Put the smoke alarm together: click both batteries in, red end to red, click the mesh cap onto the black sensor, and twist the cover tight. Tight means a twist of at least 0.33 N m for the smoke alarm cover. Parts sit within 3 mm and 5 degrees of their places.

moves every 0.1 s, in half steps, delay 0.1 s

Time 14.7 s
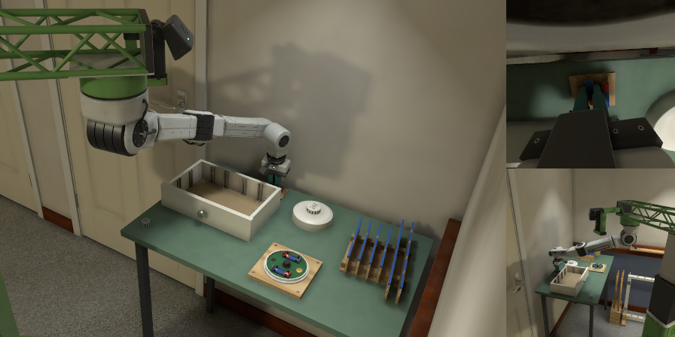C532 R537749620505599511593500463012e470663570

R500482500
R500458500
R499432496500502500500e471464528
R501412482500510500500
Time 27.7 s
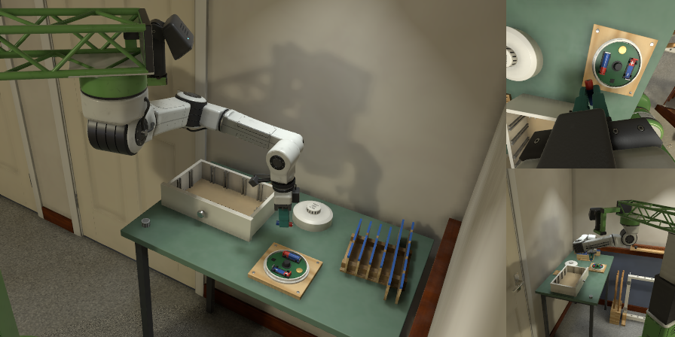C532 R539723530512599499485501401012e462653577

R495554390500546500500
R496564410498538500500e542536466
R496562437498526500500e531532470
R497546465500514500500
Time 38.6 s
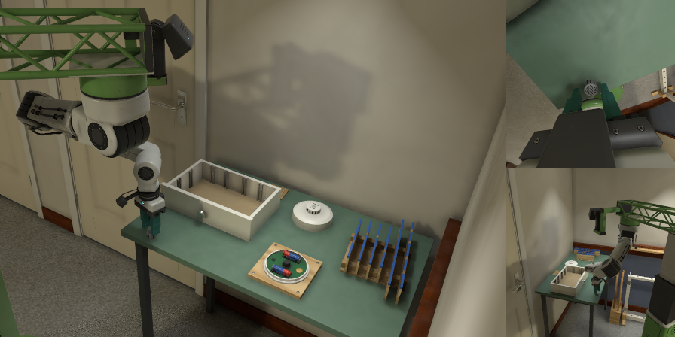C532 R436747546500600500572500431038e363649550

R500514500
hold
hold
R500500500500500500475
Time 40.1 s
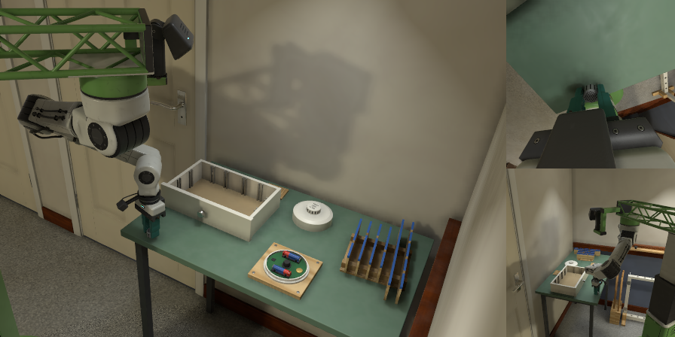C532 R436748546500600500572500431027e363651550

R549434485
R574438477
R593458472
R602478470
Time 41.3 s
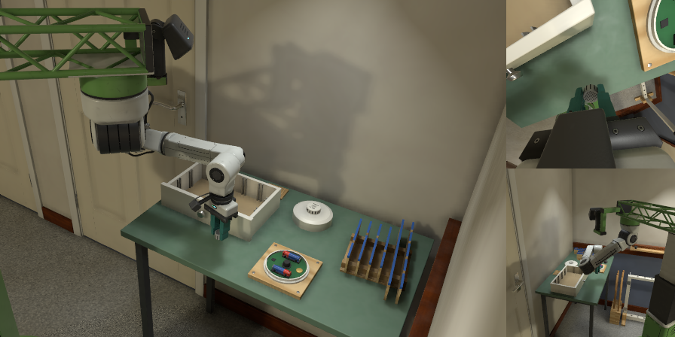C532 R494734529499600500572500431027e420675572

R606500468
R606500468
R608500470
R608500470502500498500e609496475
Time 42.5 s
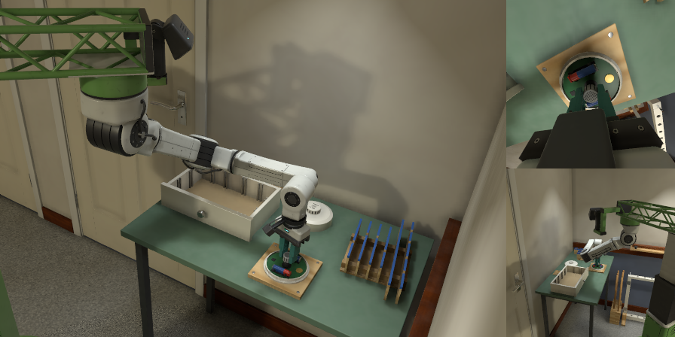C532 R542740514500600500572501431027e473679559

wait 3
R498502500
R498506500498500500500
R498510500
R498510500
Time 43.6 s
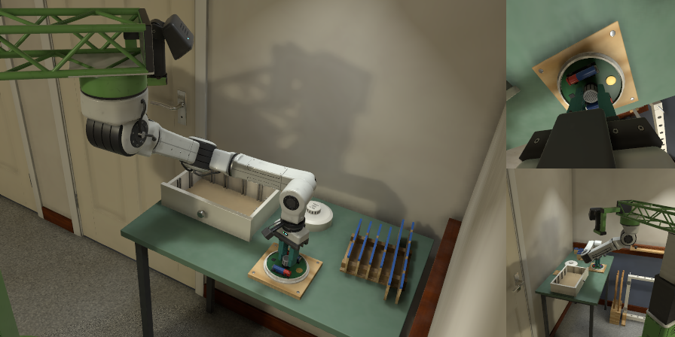C532 R542743514500600500572500431027e472680558

R498510500
R498510500
R498512500
R498518500500500500500
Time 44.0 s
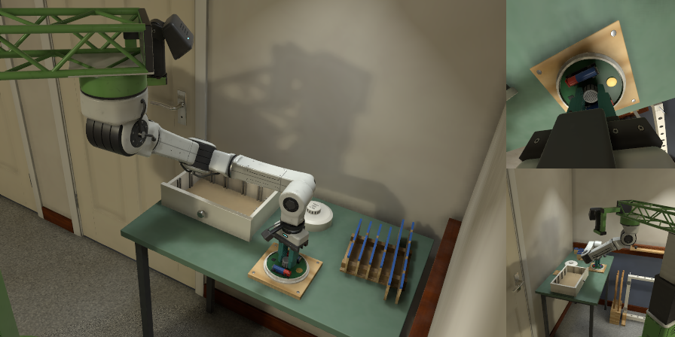C532 R542744514500600500572500431027e471681558

R498520500
R498518500
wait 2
R498510500
R498504500502500500511
R498502500
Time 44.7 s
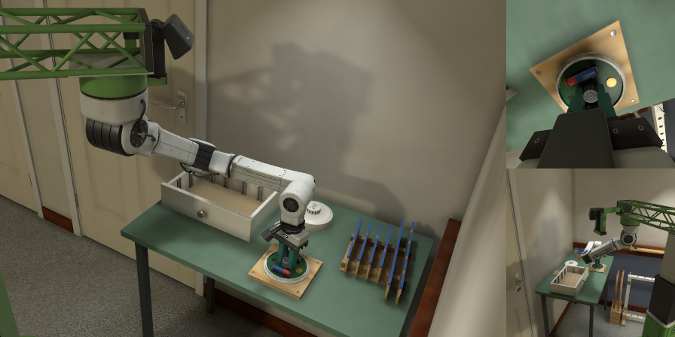C532 R542744514500600499572499431027e471681558

hold
R498502500500500500500
hold
hold
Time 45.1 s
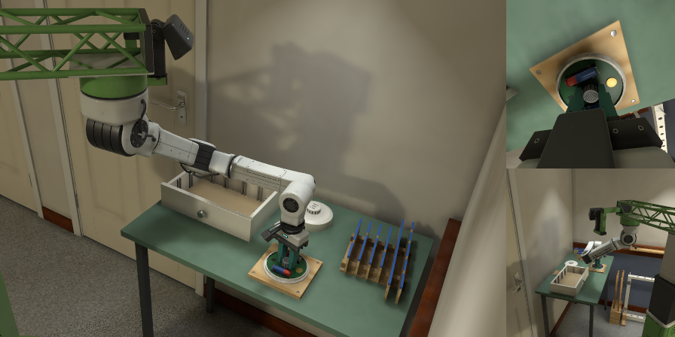C532 R542745514500600499572500431034e471682558

hold
hold
R500492500500500500526
R500484500502500500500
R502466502e506480513
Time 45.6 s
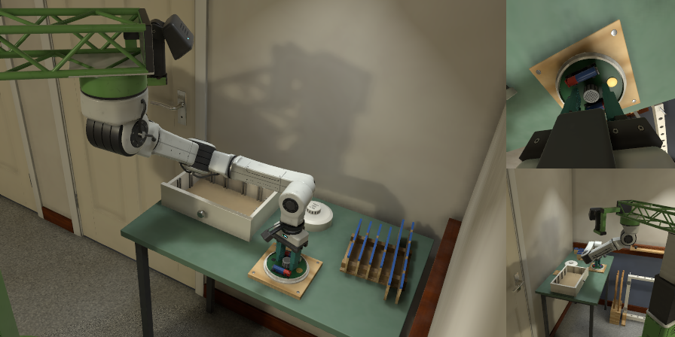C532 R542744514500600500572500431047e471681558

R503450509
R512442528
R520446550
R529466573
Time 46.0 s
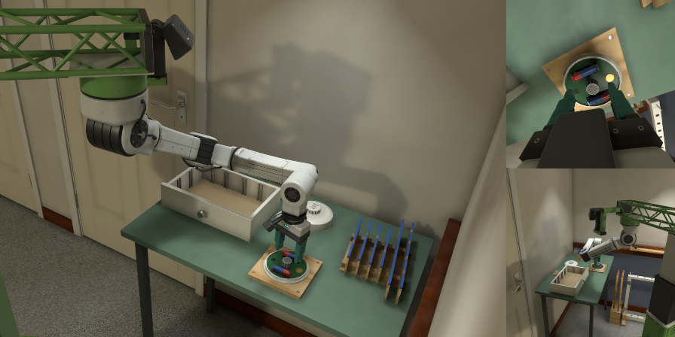C532 R543735517500600501572500431064e473677560

R535482588
R537494597e501472516
R539498599e506470515
R541500600e511474508
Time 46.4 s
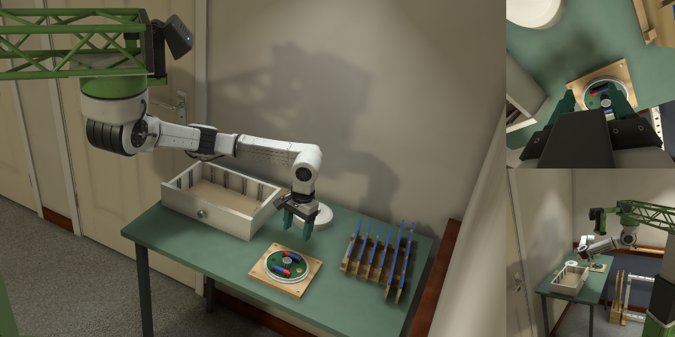C532 R550730535500600500572500431064e473671564

R541498600e516476502
R539498599e522474499
R539498599e529472496
R539500597e534470491
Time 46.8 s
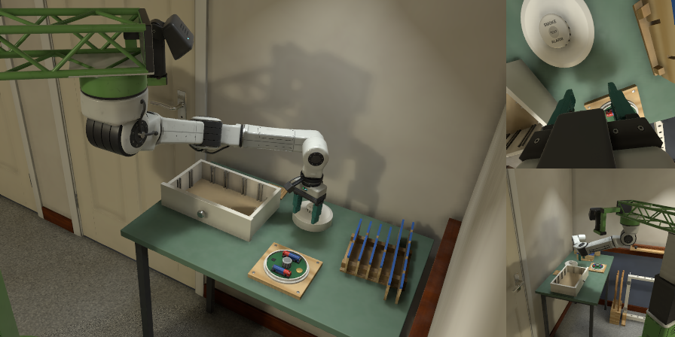C532 R559730556500600500572500431064e477665565

R538500595
R532502580
R525502561
R516506537
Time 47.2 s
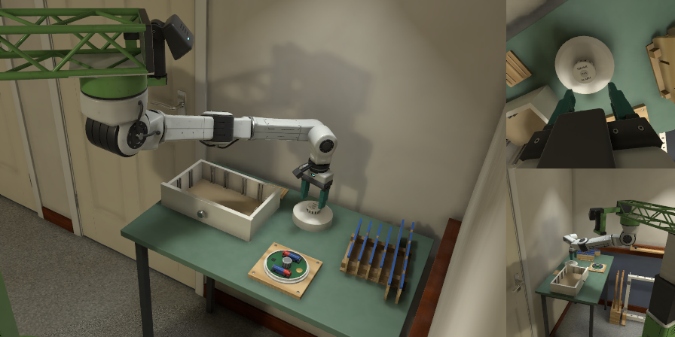C532 R566730576500600500572500431064e486659562

R507508517
R503508505
R500504500
R500502498
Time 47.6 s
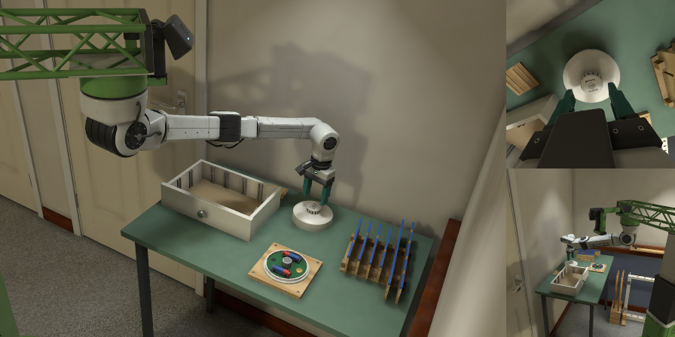C532 R569732581500600500572500431064e490657559

hold
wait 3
R498502498
R498508498498500500500
R500520498
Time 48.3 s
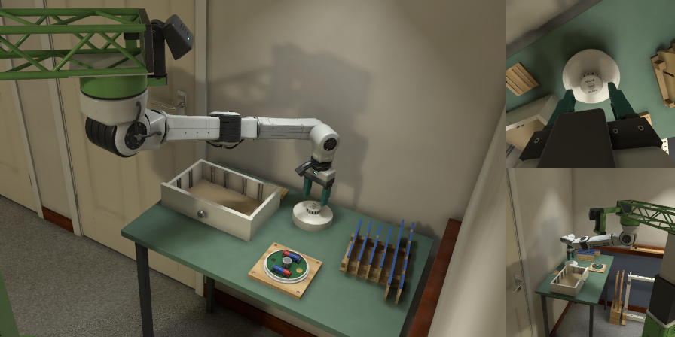C532 R569732581500600500572500431064e490658559

R500530498
R500536498
R498536500
R500526500
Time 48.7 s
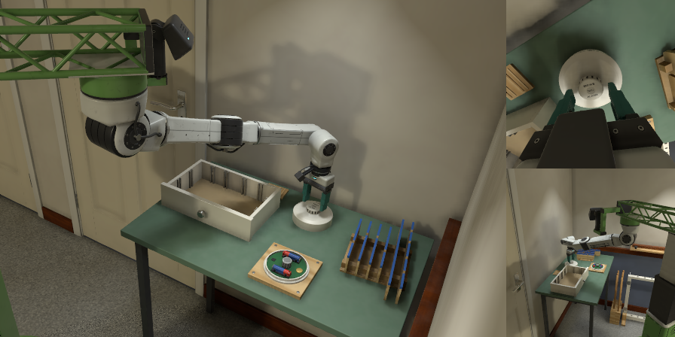C532 R569738580500600499572500431064e492660557

R500512500
R500504500
hold
hold
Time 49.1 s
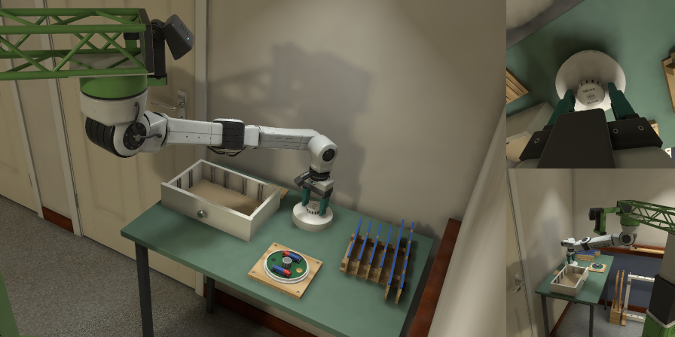C532 R568742580500600500572500431064e493661555

R500498500500500498469
hold
R500500500500500500500
hold
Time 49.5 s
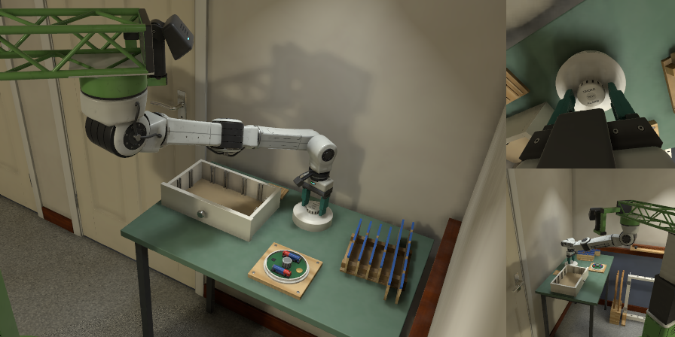C532 R568742580501600500572499431064e492662555

hold
hold
hold
hold
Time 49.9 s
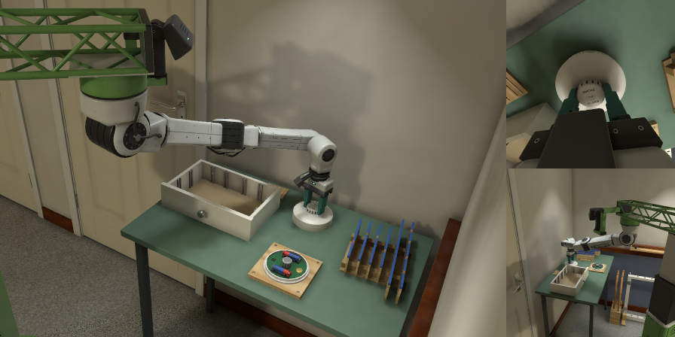C532 R569742580500600500572499431048e493661555

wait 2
R500492500
R498480498
R496458489
R488442474
R478438448e451494543
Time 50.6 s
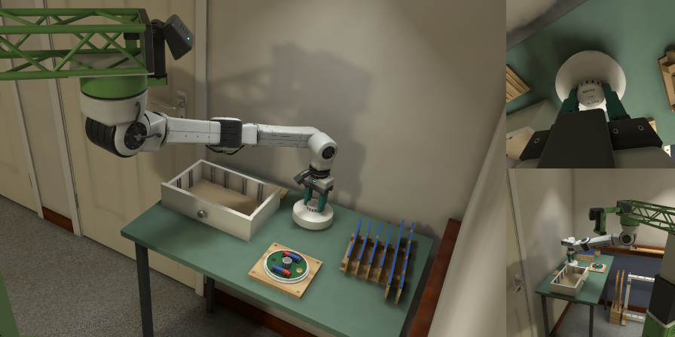C532 R568738579501600500572499431048e490661558

R468448422
R459470402
R456488392
R455498390e468526507
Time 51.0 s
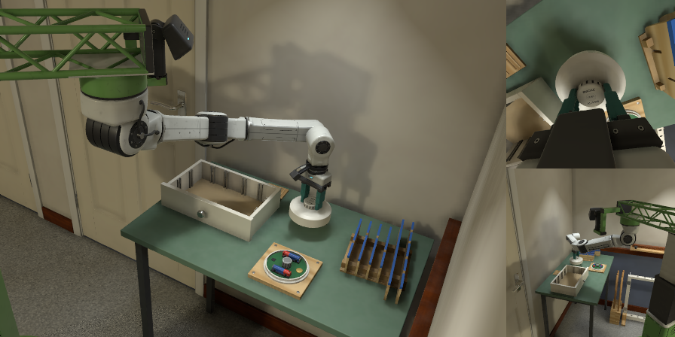C532 R562727564501600500572499431048e479662565

R455500390e478524501
R455500390e485524496
R457500390
R457500390
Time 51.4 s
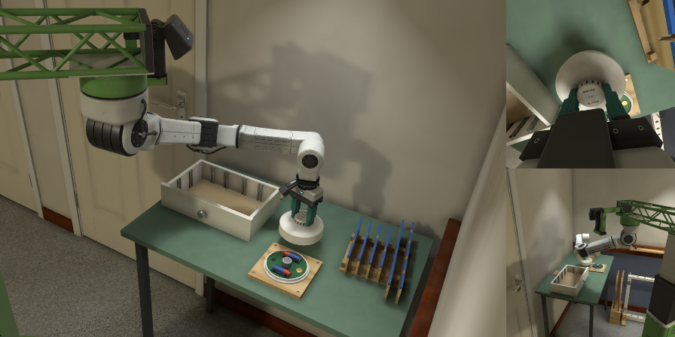C532 R553727542501600500572499431048e473667566

R458502394
R464502409e506518485
R473502429
R483504457
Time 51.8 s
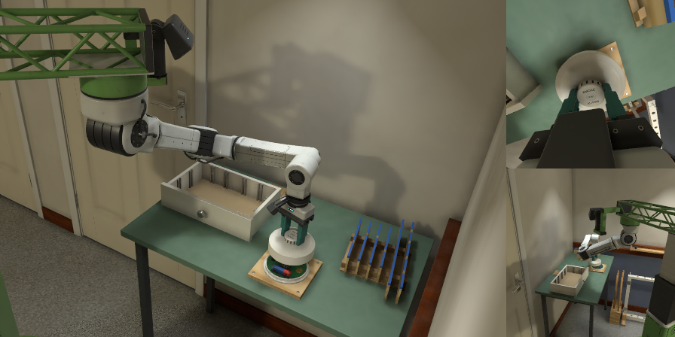C532 R544727520501600500572499431048e473673563

R493508481
R497506495
R500504500
hold
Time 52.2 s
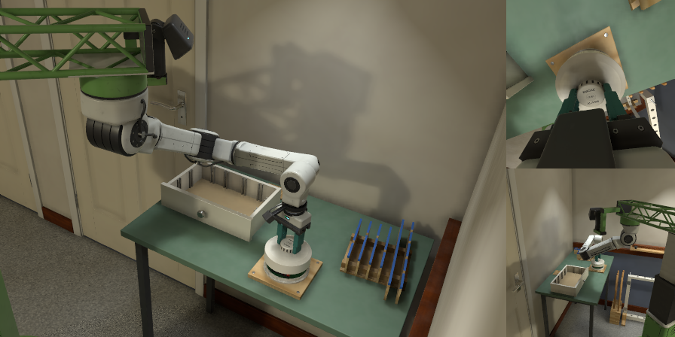C532 R542728514500600500572499431048e474674561

R500500500
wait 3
R500502500
R500508500
R500514500502500500500
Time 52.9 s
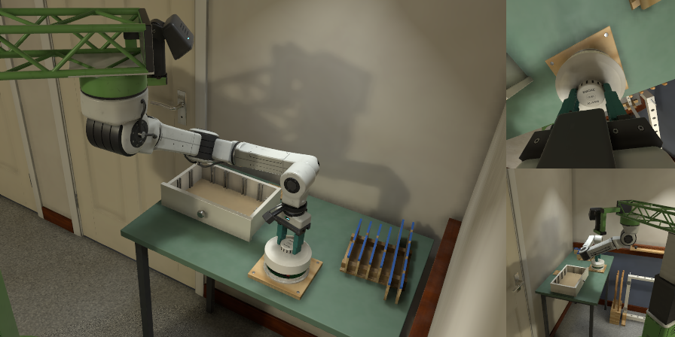C532 R542729514500600500572499431048e473675561

R500518500
R500520498
R500520500
R500518500
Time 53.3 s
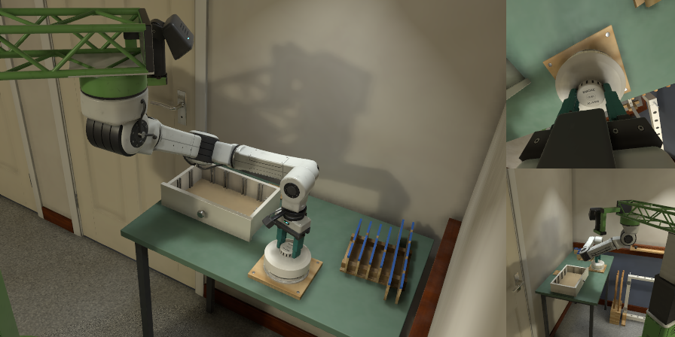C532 R542733514500600500572500431048e473676560

R500512500
R500508500
R500506500
R500504500
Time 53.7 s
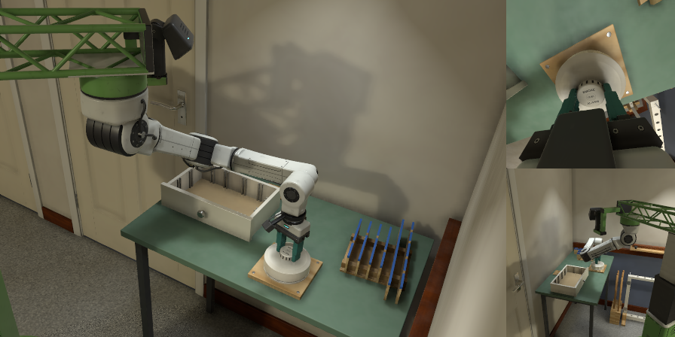C532 R542736514500600500572500431048e473678560

R500506500
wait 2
R498506500500516500500
R498506500500534500500
R498506500500554502500e508478511
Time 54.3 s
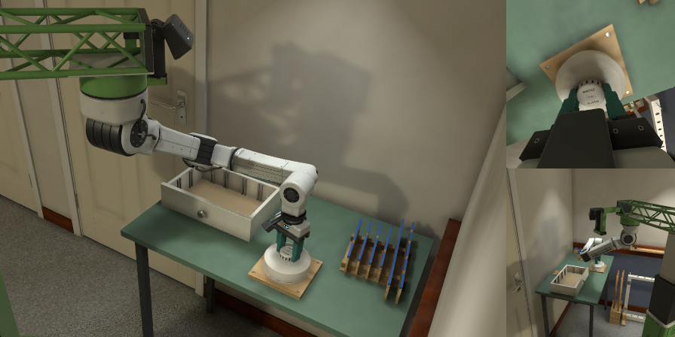C532 R542736514500600500569500428048e473677560

R500506500500572502500
R498506500500588502500
R498504500500596500500e512468512
R498504500500598500500
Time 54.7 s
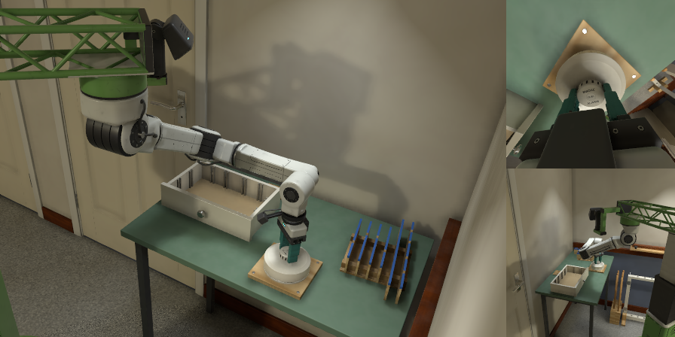C532 R542736514500600500527500404048e475672562

R498504500500594500500
R498504500502582500500
R498502500502568500500e511476506
R500502500502554500500
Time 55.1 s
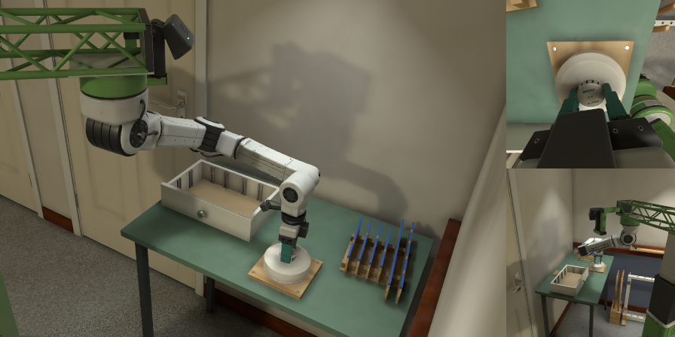C532 R542736514500600500462500408048e477667564

R500502500502542500500
R500502500502530500500
R500502502502522500500
R498502502502518500500
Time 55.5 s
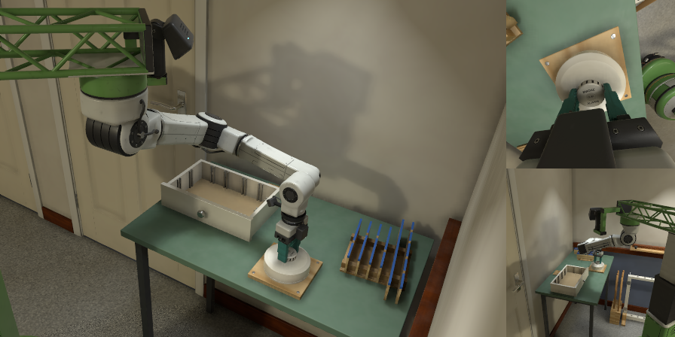C532 R542737514500600500436500424048e478664565

R498502500502514500500
R500502500502510500500
hold
hold
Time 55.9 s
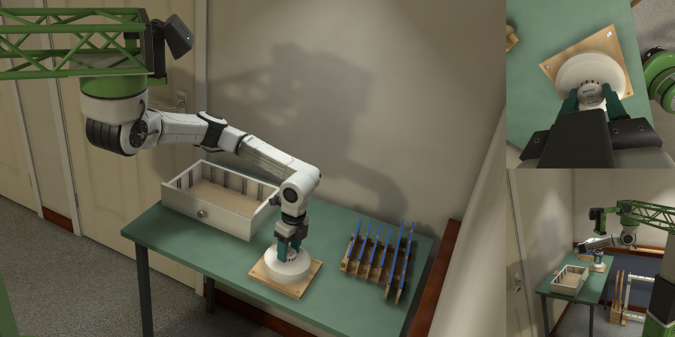C532 R542737514500600500430500428048e478663565

R500500500500504500500
R500500500500502500520
hold
hold
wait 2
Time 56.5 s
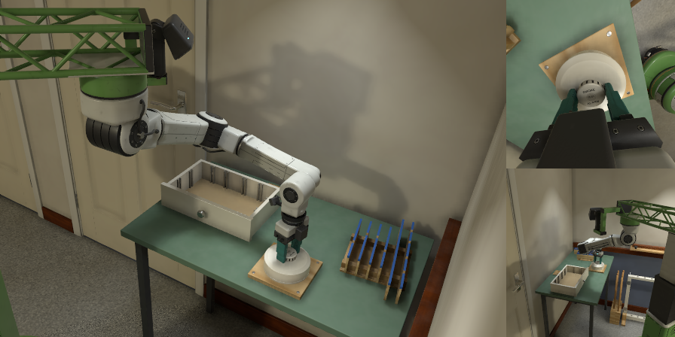C532 R542737514500600500430500428058e479663565

hold
R498498500
R498494500
R498484500
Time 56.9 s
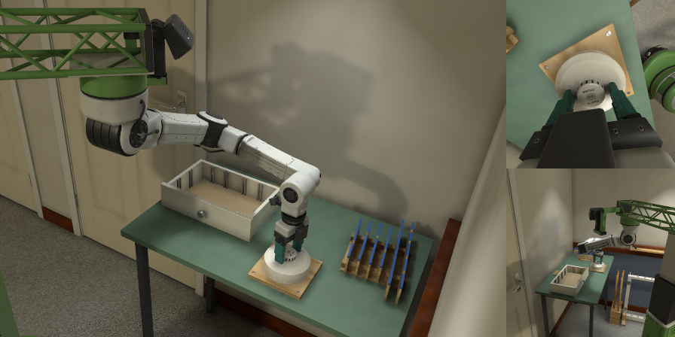C532 R542736514500600500430500429068e478663565

R496462499
R490440498e499466516
R470424495e490460523
R449418490e480462527
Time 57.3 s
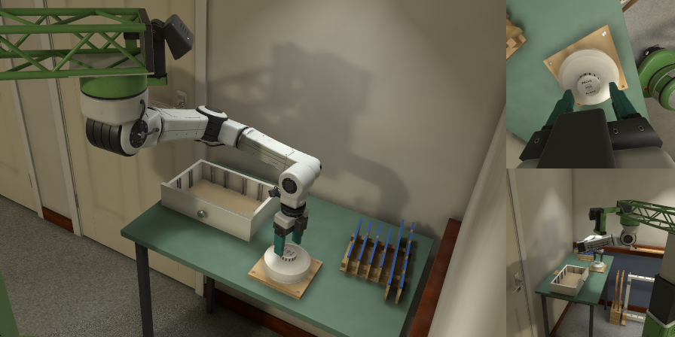C532 R540727514500600500430500429068e478659567

R433432485e472472526
R433454485e470482522
R451476488
R473492494
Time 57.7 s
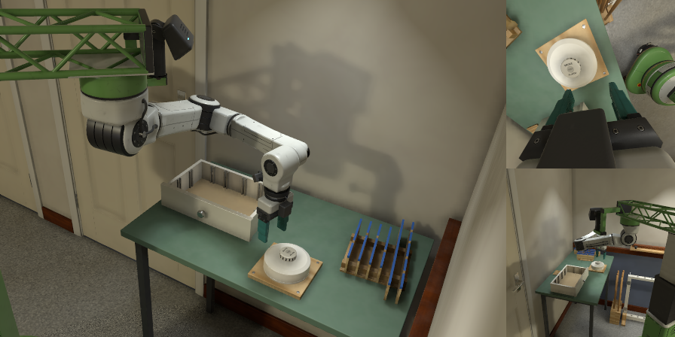C532 R527714511501600500430500429068e473653572

R488500498
hold
hold
hold
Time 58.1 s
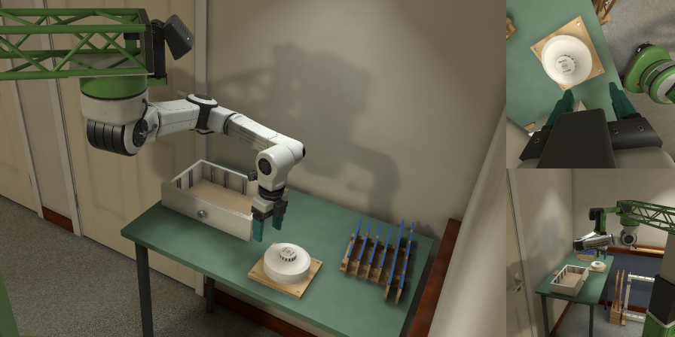C532 R525714511500600500430500429068e471653573

hold
hold
hold
hold
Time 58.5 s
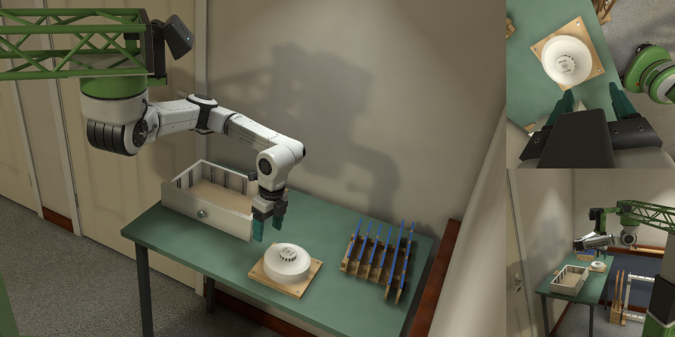C532 R525714511500600500430500429068e471653573

hold
hold
hold
hold
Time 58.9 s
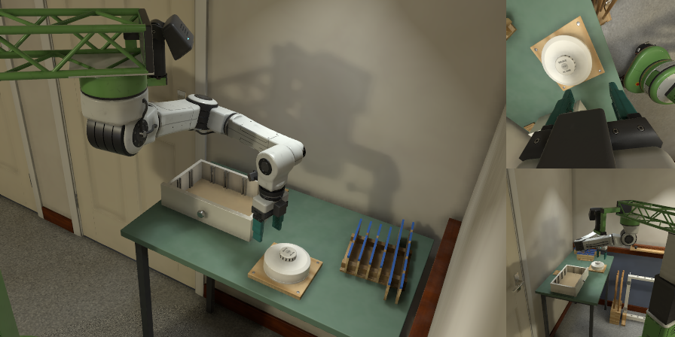C532 R525714511500600500430500429068e471653573

done
